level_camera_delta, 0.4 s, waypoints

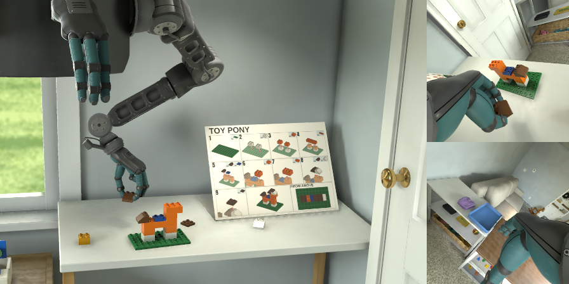R -178 181 958, 0 100 0, 41 0 -91, 96, tips 15 -12 123, 21 106 124, 4 106 125, -13 107 122. L -222 654 1787, -1 100 0, -96 -1 29, 25, tips 15 -25 124, 23 -65 125, 6 -65 125, -10 -42 57. Base. Camera 1535, 1 26 97, 100 -3 0

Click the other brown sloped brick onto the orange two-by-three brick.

R500500500 L557462455499559500485t503466487i498518494m499518492r500499499 B500500500
